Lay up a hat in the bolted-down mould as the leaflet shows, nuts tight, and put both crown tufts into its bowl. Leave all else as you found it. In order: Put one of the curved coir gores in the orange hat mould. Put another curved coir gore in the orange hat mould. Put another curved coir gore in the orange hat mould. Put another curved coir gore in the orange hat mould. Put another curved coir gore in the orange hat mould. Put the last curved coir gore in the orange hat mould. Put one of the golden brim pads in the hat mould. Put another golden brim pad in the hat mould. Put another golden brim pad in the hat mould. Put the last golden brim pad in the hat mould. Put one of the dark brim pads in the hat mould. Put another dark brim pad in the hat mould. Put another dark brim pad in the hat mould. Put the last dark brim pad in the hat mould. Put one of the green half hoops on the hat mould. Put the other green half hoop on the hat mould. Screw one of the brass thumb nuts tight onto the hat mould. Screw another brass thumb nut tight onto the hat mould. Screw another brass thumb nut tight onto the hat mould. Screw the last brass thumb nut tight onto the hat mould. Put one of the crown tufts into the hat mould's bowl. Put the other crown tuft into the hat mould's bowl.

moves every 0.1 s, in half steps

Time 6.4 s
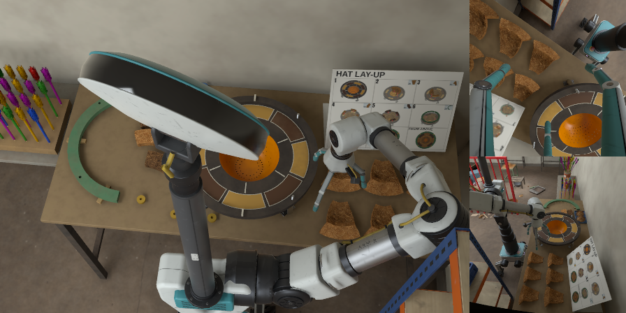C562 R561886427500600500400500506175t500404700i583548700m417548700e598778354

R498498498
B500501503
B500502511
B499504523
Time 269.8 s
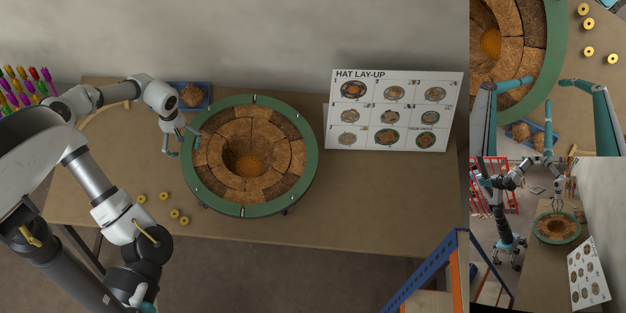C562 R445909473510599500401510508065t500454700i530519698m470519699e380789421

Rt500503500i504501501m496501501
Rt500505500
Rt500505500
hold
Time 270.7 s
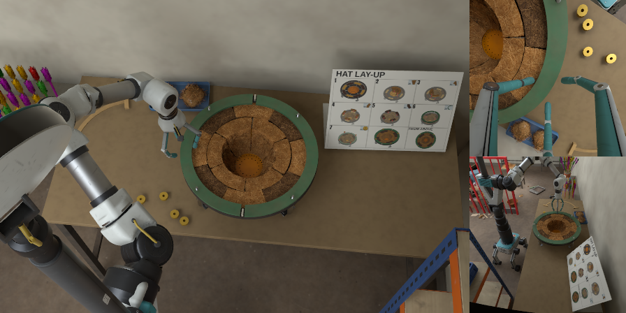C562 R444907472510599500401510508065t500461700i534520699m466520700e379787419

R452474448500500504500t500501500i499499500m502499500
R426496424500498506500t500509498i488493498m512493498e459478437
R406512407501498508500t500503500i498499500m502499500e452480426
R399526398499498508500t500504500i497498500m504498500e454486426
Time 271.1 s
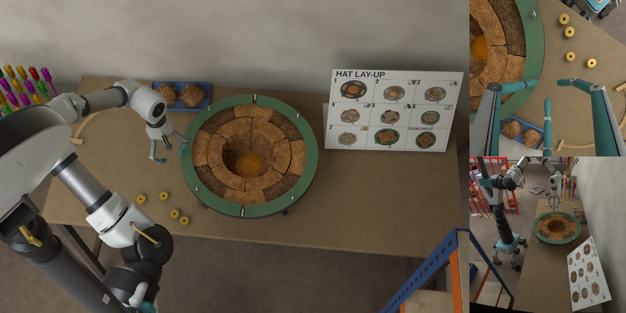C562 R433905462507600501401507508045t500470699i525514698m476514699e373783408

R399540398499498508500t500504499i495497499m506497499e454494429
R408560405499498508500t500515496i480489494m520488494
R417576414499498508500t500502500i498499500m502499500
R432584429499498508500t500495502i507504502m492504502
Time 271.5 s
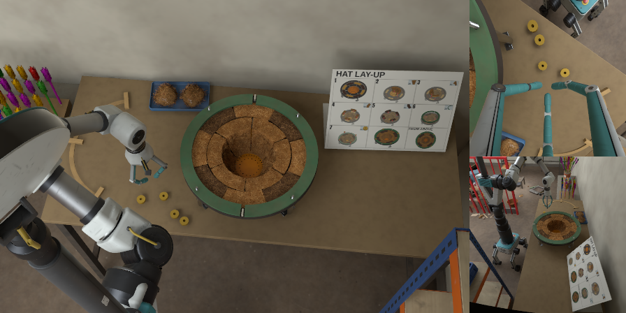C562 R417914445503600501400503507021t500480697i513508696m488507696e365782397

R447580444i511506504
R465562461
R478542474500500504500
R489520485
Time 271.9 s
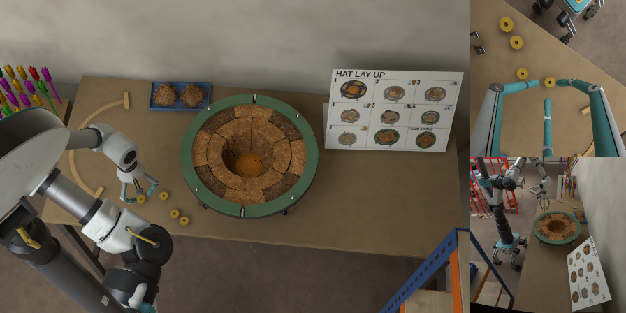C562 R409926438501600500400501506044t500471699i524514700m476514699e363787397

hold
hold
hold
R500518498
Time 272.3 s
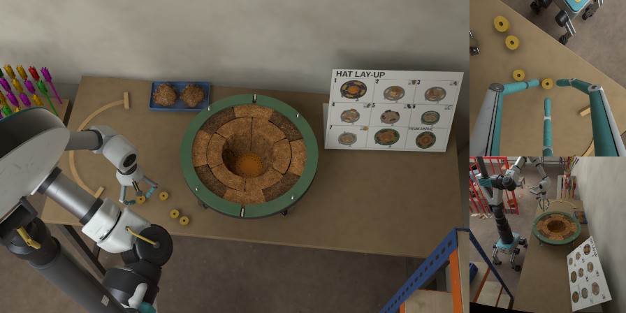C562 R408927437500600500400500506044t500471699i524514700m475514699e363787398

R500536500498500500500e505526538
R500544500e505530542
R500538500e505528536
R502530498
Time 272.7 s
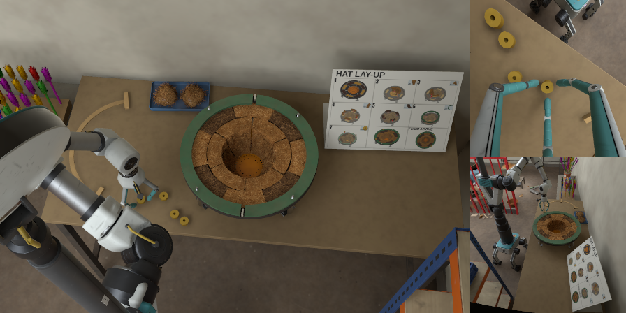C562 R408934437500600499400500506044t500471699i524514700m475514699e364790403

R502524496
R502516496
hold
hold
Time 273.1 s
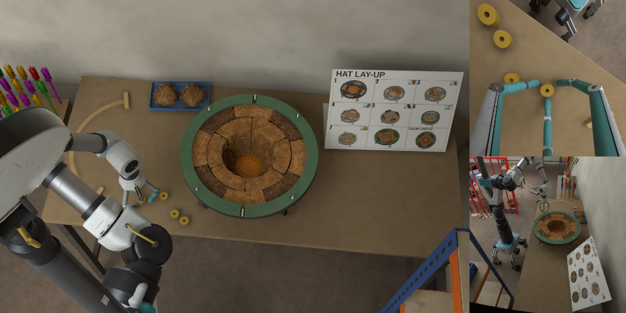C562 R408937437500600499400500506044t500471699i524514700m475514699e364793406

Rt500502500i497498500m502499500
Rt500508500i493496500m507497500
Rt500511500i489494500m510495500
Rt500511500i495497500m510495500
Rt500505500i495497500m503498500
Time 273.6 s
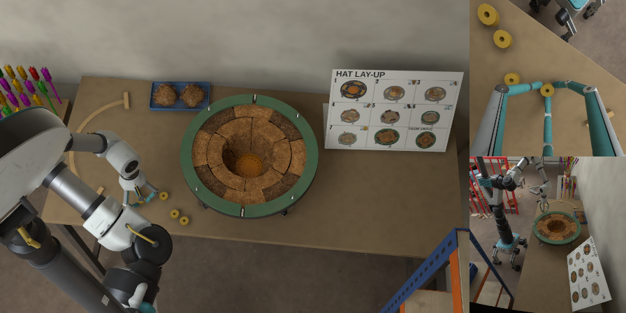C562 R408937437500600499400500506026t500481700i516510700m483510700e364793406

Rt500502499i495497498m502498499
Rt500506498i489493496m507494497
Rt500510496i485491494m513491495
Rt500511496m514492495
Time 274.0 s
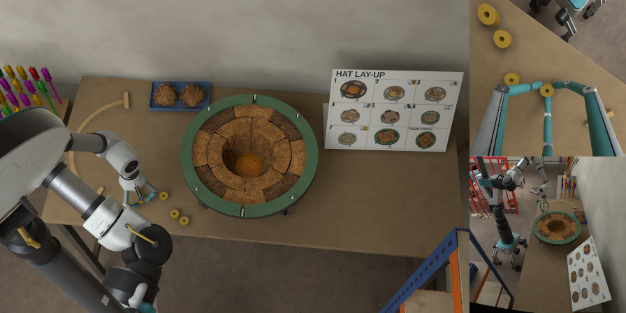C562 R408937437500600499400500506024t500481699i515509699m484509699e364793406

Ri487492495
hold
hold
R502476500i488491495
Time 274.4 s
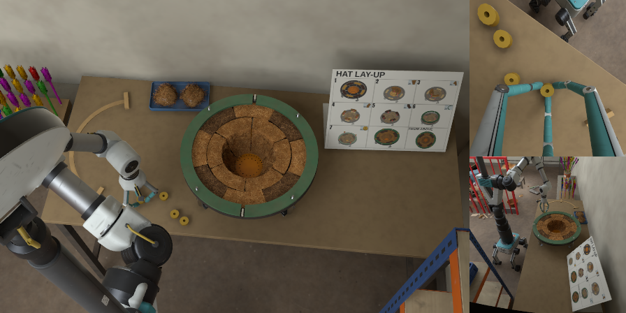C562 R408937437500600499400500506023t500482699i514509699m484510699e364793406

R504454502
R513432513500494500500
R524422526500488500500
R542410551500480500500
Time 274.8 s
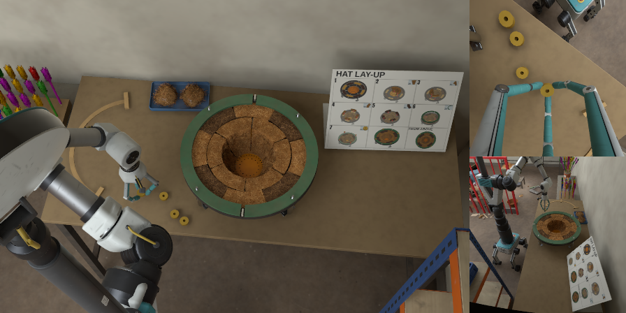C562 R410926440500600499400500502023t500482699i515509699m484510699e364788401

R558400570500474500500
R573396588500468500500e553460532
R582398600502466500500e564464545
R591412609502464500500e573474562
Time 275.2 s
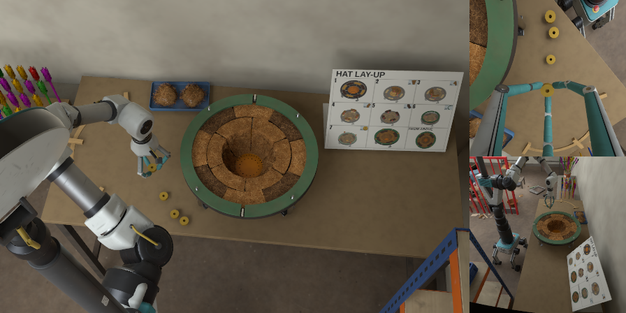C562 R422909456499600499401499483023t500482699i515509699m484510699e373780405

R596426615502464500500e578488574
R600444620502464498500e585502585
R602456624502464498500e592512591
R605466626502464498500e598522592
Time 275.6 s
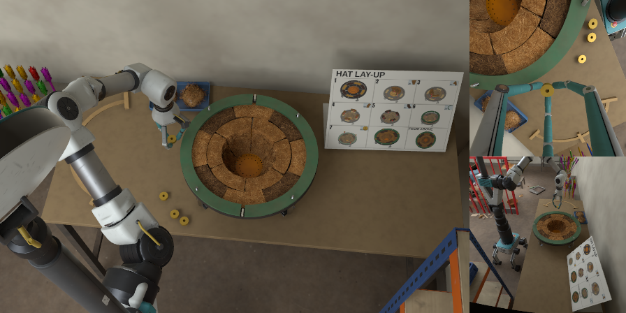C562 R438900477500600499407499462023t500482699i515509699m484510699e387778418

R605472628502464500500m512491495e604530592
R603476626502466500500e607538588
R598480620502468500500e609544581
R587482603504472500500
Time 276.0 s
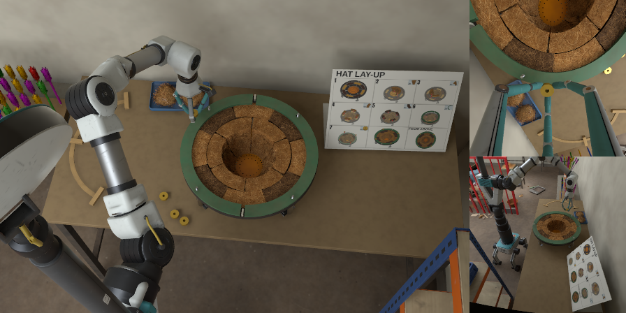C562 R455897499499600499417499445023t500481699i515509699m484509699e404783433

R571484583504476500500
R547488554504484500500
R527490530502490500500
R513492513
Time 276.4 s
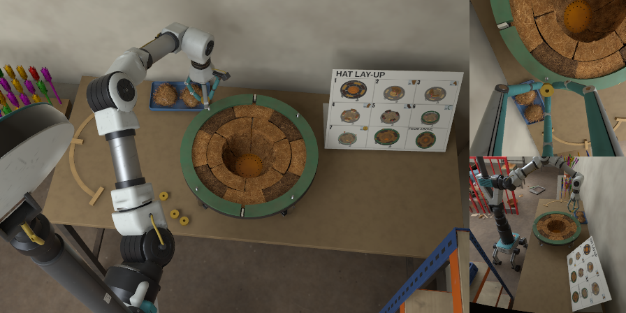C562 R463895509499600500422499437023t500481699i515509699m484509699e415788439

hold
hold
hold
hold
R503510494
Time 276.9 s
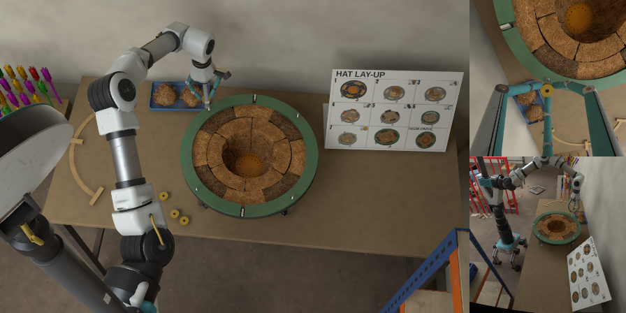C562 R464895510500600500423500437023t500481699i515509699m484509699e415788439

R507522491502500498500
R511530491
R511528491
R507524491
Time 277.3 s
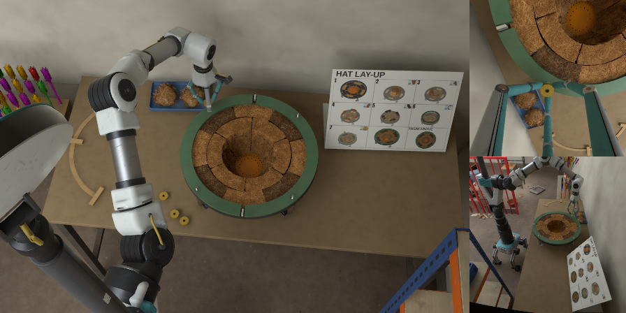C562 R465900509501600500423501437023t500481699i515509699m484509699e415790440

R503520494
R502516496
R502514496t500510497i488490495
R502512498
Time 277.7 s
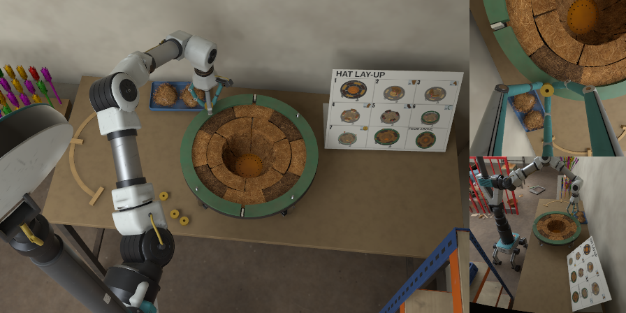C562 R465904509501600500423501437023t500481699i515508699m484509699e415791441

R502512498500508500500
R500506498500548500500e501526514
R500502496500594500500
R502498498500628500500
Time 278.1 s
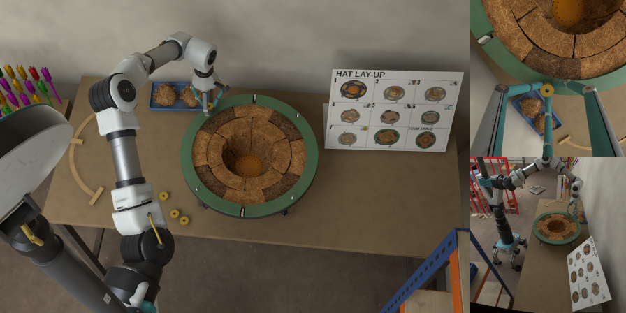C562 R465905509501600500406501465023t500481699i515507699m485510699e414794442

R502498496500642502500i487493495m511490495e479548516
R502498496502646502500
R502498496502646502500e483544513
R502498496500646500500
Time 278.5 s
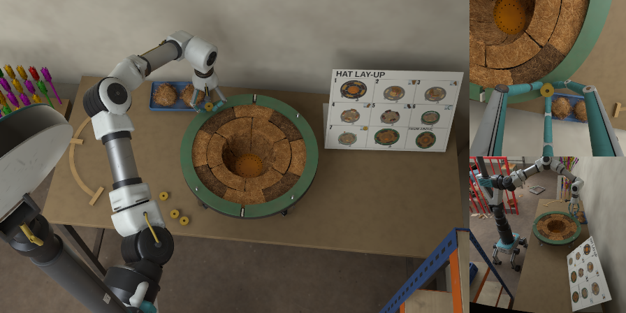C562 R465905509500600501412500548023t500481699i515508699m484510699e409800444

R502498496500648500500e487544513
R504498496500648500500
R504498496500648502500m511489495e495542512
R502498496502646502500
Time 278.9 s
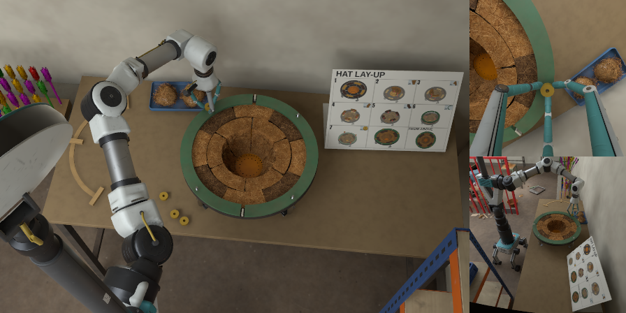C562 R465905509501600500480500598023t500482699i515509699m484510699e405806445

R502498494502648502500e495538510
R502498494500648500500
R502498494500648502500e501534510
R502498494500646502500
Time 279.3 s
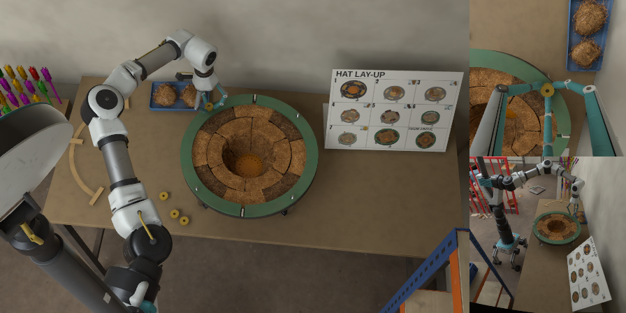C562 R465905509501600500562499579023t500482699i515509699m485510699e402811445

R500498494500646502500e503534510
R500498494500648500500
R500498494500648500500e503530508
R500498494500648502500
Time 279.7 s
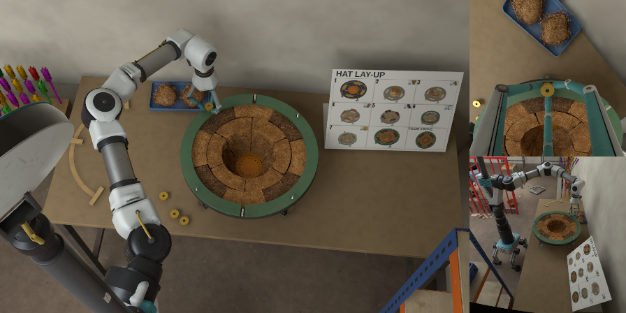C562 R466905509501600500600499504023t500482699i516508699m485510698e401816446

R498498494502646502500i486492495m510488495
R498498494502646502500e507530507
R498498496500648500500
R498498496500648502500e509522507
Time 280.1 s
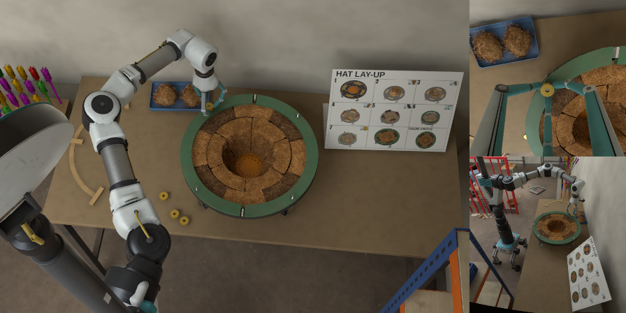C562 R466905509501600500568500426023t500482699i516508699m485510698e400820446

R498498496500648502500
R498498496500646502500e511518507
R498498496500638500500
R498498498500600500500
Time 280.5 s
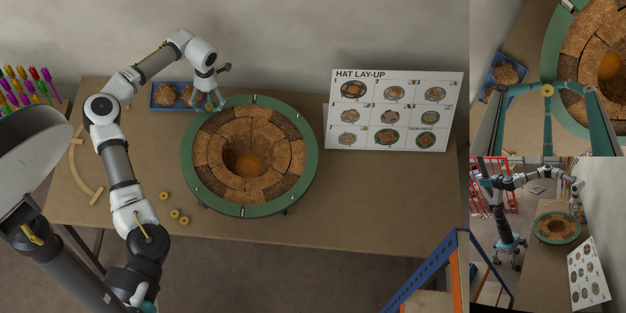C562 R466905509500600500491500400023t500481699i516508699m485509698e399822446

hold
hold
Ri486493496m509488496
hold
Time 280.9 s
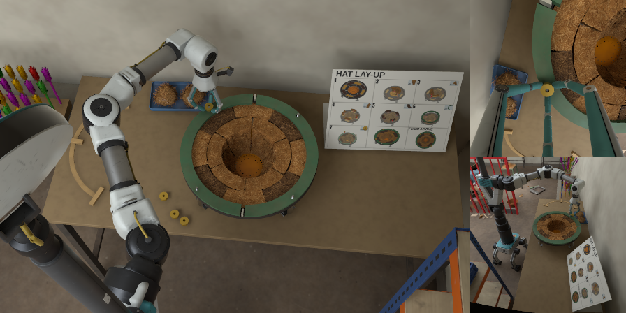C562 R466905509501600500476500403023t500481699i515508699m485509698e399823447

hold
Rt500505499i493496498m505494498
Rt500501500i501500500m501500500
Rt500499500m500501500
Rt500498500i501501500m499501500
Rt500498500i501501500m498501500
Rt500497500i502501500m497501500
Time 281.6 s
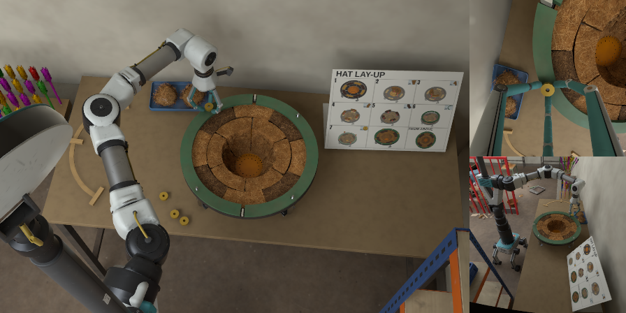C562 R465906509501600500477500403028t500479699i518510700m483511699e399823447

Ri502501500
hold
Ri503501499m498501500
Rt500499500
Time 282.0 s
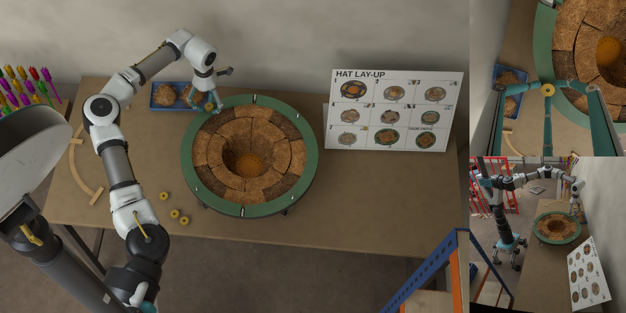C562 R465906509501600500477500403034t500476699i521511699m480512699e399823447

R502498496500476500500i502501500m498501501
R502498496500430500500t500499500e512496505
R502496496500390500500
R502496496500366500500m499500500e512484505
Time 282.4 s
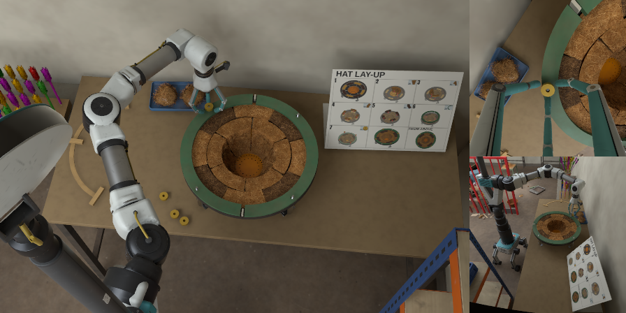C562 R465906509501600500518500402037t500475699i522512700m479513700e400822447

R500496496500358500500
R500498496500356500500t500499500
R502498498500356500500e512492503
R500498498500356500500
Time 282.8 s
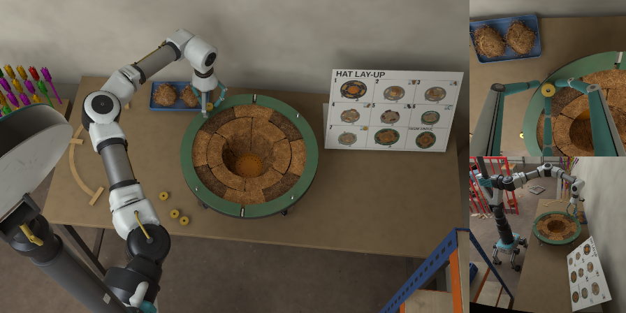C562 R465906509500600500586500448038t500474699i522512700m478513700e400819446

R502496496500356500500e518486505
R502496496500356500500
R502496496500356500500e518482503
R502496498500356500500
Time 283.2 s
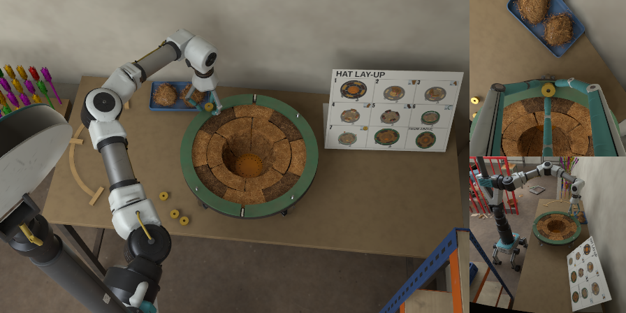C562 R465906509500600500595500530038t500474699i522512700m478513700e401816446

R502496498500356500500e522482504
R500498498500356500500
R500498496500356498500e520484504
R502498496500356498500
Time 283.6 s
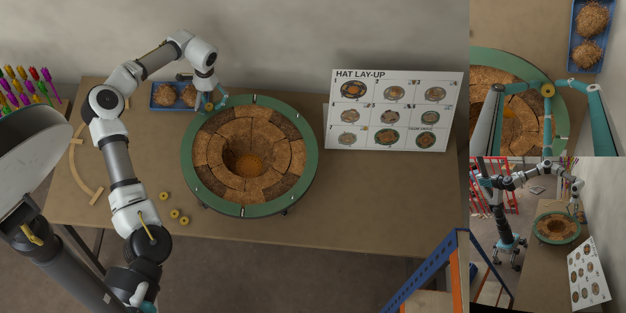C562 R465906509500600500540500592038t500474699i522512700m478513700e403811445

R500496496500356498500e522478502
R502496498500356500500
R502496498500356500500
R502498496500356500500e528480502
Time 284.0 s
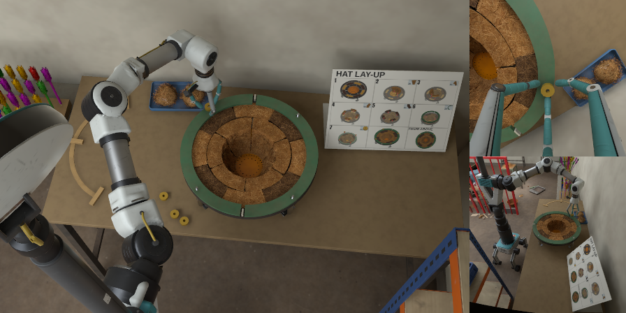C562 R465906509500600500458500591038t500474699i522512700m478513700e405806445

R500498496500356498500
R500496496500356498500e528476500
R502496498500356498500
R502496498500358500500e536476501
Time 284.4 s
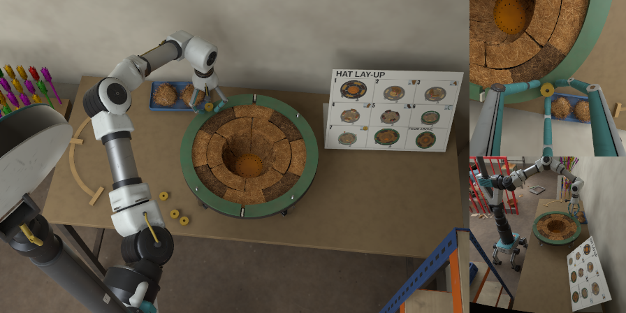C562 R465905509500600500404500528038t500474699i522512700m478513700e409801444

R502498496500358500500
R500496496500356500500e540474499
R500496496500380498500t500505500i495498500m505497500
R500496498500424498500t500510500i490495500m510494500
